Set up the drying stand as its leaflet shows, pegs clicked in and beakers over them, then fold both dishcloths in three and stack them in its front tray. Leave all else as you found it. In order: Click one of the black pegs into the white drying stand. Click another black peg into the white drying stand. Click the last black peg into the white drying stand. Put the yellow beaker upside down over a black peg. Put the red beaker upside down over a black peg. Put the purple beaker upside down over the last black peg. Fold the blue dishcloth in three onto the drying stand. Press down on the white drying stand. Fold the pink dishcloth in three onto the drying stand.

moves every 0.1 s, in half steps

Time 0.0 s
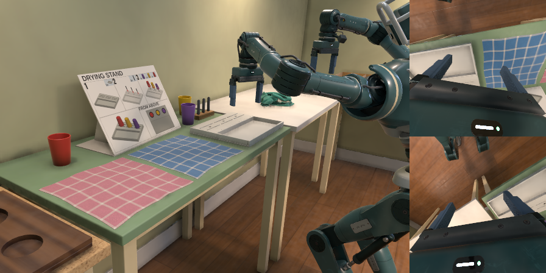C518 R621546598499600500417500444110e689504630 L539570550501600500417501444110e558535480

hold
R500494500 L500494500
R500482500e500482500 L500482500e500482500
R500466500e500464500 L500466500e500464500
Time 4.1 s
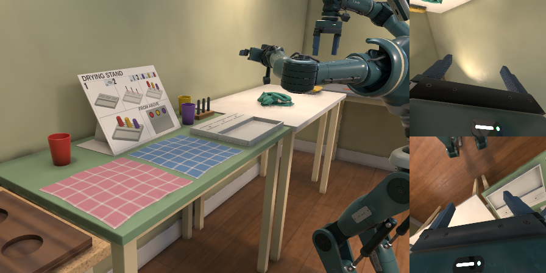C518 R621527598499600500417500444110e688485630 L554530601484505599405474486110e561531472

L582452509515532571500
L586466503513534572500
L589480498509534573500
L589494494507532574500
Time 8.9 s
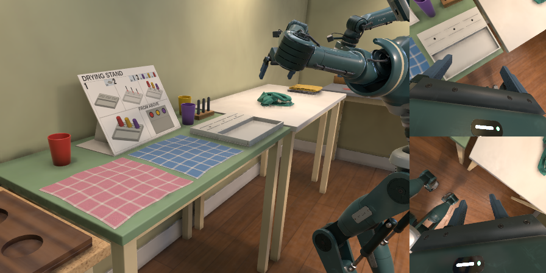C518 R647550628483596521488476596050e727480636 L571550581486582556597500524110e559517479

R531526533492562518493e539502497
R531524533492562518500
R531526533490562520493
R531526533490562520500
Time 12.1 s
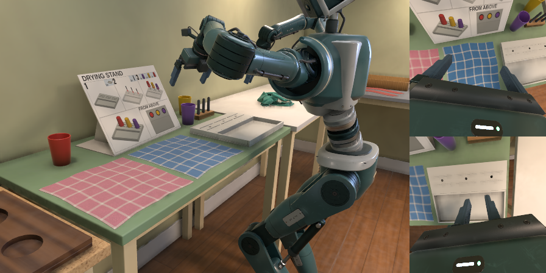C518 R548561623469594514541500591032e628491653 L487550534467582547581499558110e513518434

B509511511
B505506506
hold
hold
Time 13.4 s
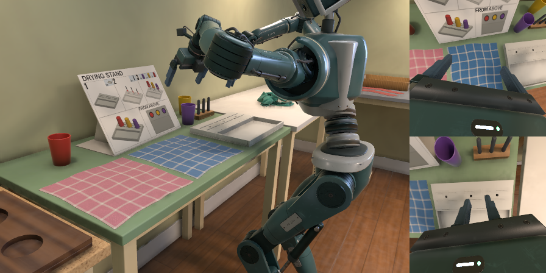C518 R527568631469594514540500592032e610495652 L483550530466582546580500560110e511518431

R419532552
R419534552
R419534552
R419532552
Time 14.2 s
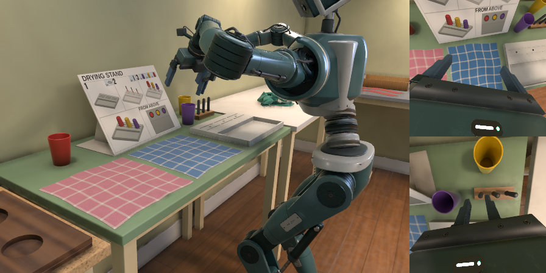C518 R494581652469594513540500592032e584510648 L483550530466582546580500560110e511517431

R479506514
hold
hold
hold
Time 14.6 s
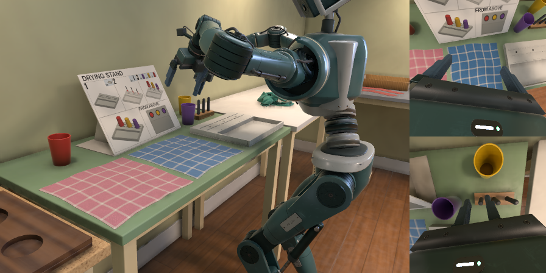C518 R492582653469594514539500592032e582512647 L483550530466582546580500560110e511518431

R500500500
hold
R500512500
R501532502
R499550504500500500497e491520499
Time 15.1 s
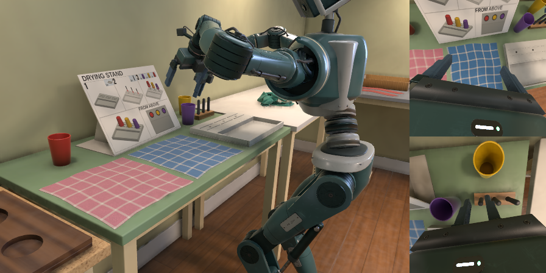C518 R492585653469594514539500592032e582514647 L483550530466582546580500560110e511518431

R499556504e489522498
R501554502
R500544500
R500530500
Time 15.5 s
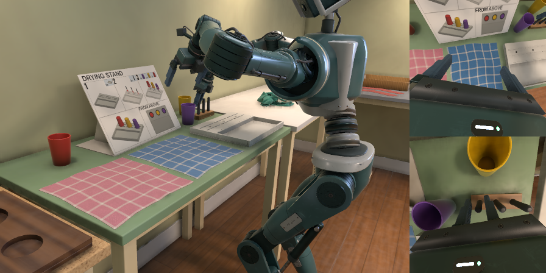C518 R492596654469594514539500592029e579518647 L483550530466582546580500560110e511518431

hold
hold
hold
R500500500500500500471
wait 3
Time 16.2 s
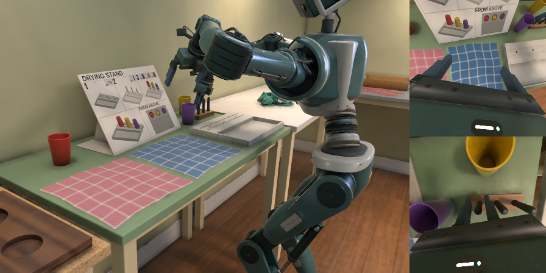C518 R492598654469594514539500592029e579519647 L483550530466582546580500560110e511518431

hold
hold
hold
hold
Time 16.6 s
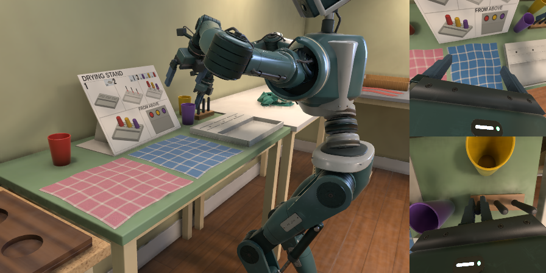C518 R492598654469594514539500592013e579519647 L483550530466582546580500560110e511518431

hold
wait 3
R500478500
R503454497
R519442487
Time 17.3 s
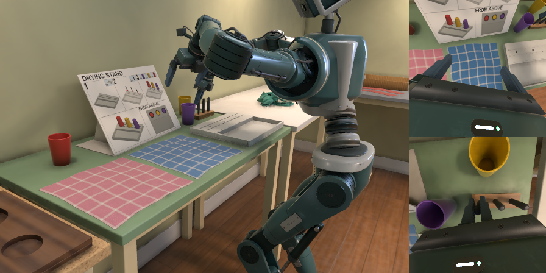C518 R492592653468594514539500592013e580517647 L483550530466582546580500560110e511518431

R537448472
R550468450
R553490430
R539502414e511466494
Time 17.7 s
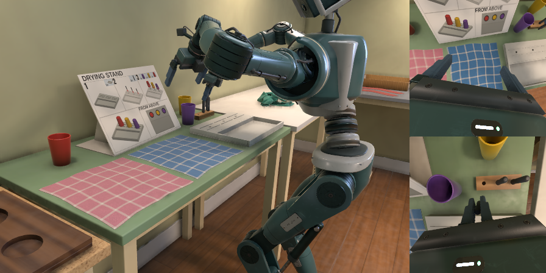C518 R503586641468594514539500592013e588508650 L483550530466582546580500560110e511518431

R523506405e487470481
R516506401
R512504402
R509504401
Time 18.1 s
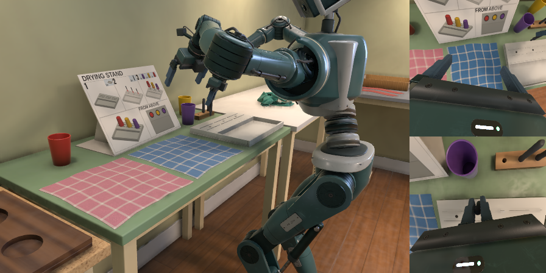C518 R506587620468594514539500592012e584502645 L483550530466582546580500560110e511518431

R509504401
R509504407
R510504416e462488460
R507510438
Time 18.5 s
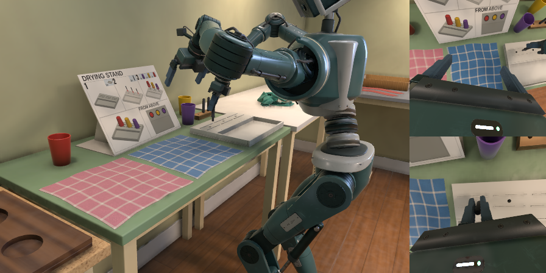C518 R508588600469594514539500592012e576500637 L483550530466582546580500560110e511517431

R504516463
R501512485
R501504496
hold
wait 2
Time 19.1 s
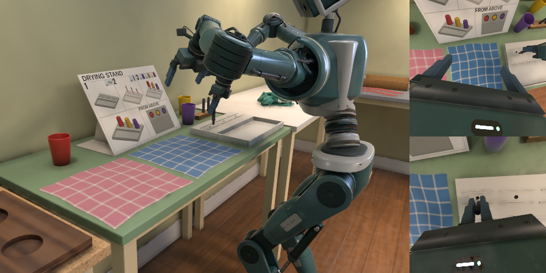C518 R509590597469594513539500592012e573500634 L483550530466582546580500560110e511517431

R496500501
R490500501
R487500500
R487500498
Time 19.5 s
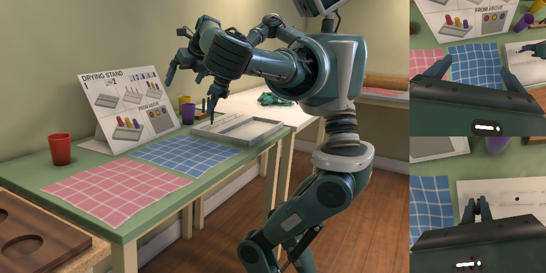C518 R507590597469594513539500592012e572501634 L483550530466582546580500560110e511517431

R489502498
R491504499
R496506501
R500510500
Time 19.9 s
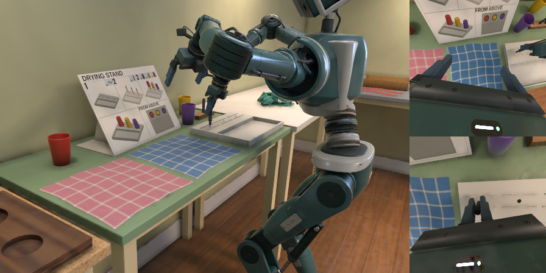C518 R505591597469594513539500592012e571502633 L483550530466582546580500560110e511517431

R500512500
R500512500
R500512500
R500512500
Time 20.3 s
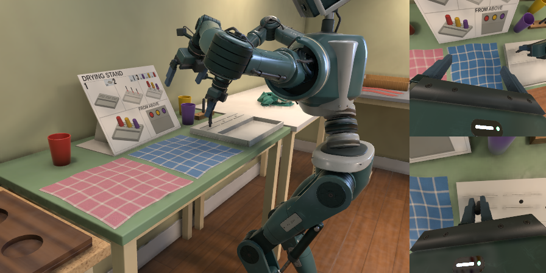C518 R505594597469594513539500592012e570503633 L483550530466582546580500560110e511517431

R500512500
R500512500
R500514500
R500516500
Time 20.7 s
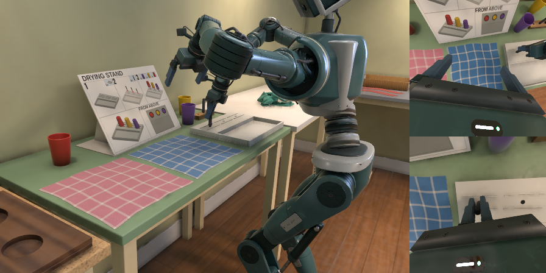C518 R505596597469594513539500592012e570504633 L483550530466582546580500560110e511517431

R500514500
R500516500
R500520500
R500524500
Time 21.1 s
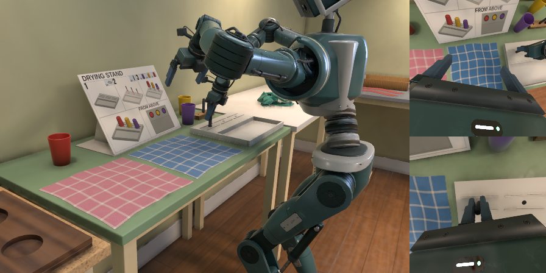C518 R505598597468594513539500592012e569505633 L484550530466582546580500560110e511517431

R500522500
R500500500
hold
hold
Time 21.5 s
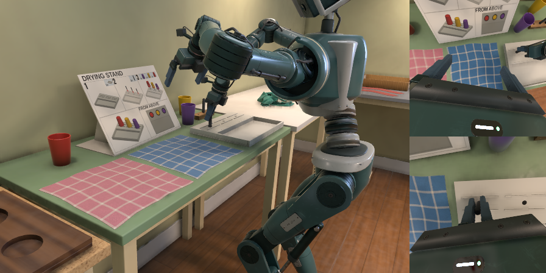C518 R505598597469594513539500592012e569505633 L483550530466582546580500560110e511518431

hold
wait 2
R501498502
R501496502
hold
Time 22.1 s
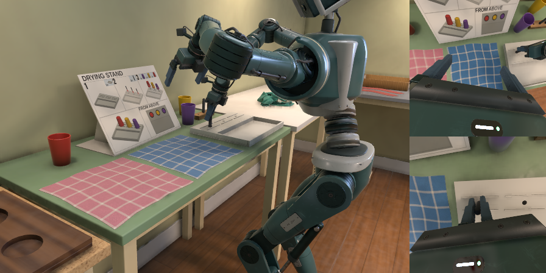C518 R505598597468594513539501592012e569506633 L483550530466582546580500560110e511518431

hold
R500500500500500500500
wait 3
R500500500500500500519
hold
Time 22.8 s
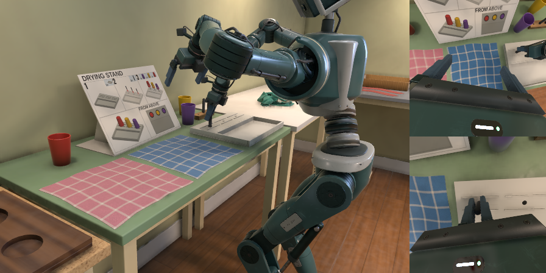C518 R505598597468594513539501592013e569506633 L483550530466582546580500560110e511517431

hold
hold
R496492501
R486472507
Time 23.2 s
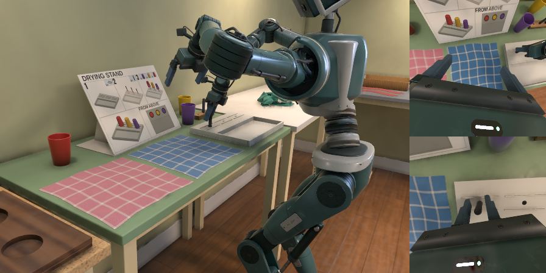C518 R505597597468594513539501592031e569505633 L483550530466582546580500560110e511517431

R474452518502500499500
R468440535
R470444558
R482466581
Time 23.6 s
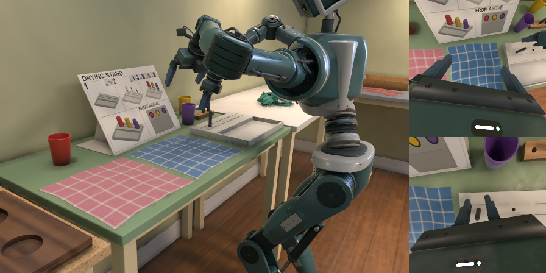C518 R499587603469594514539500592031e573502635 L483550530466582546580500560110e511517431

R494486596
R500496602
R501496604e538512535
R502496601e534512530
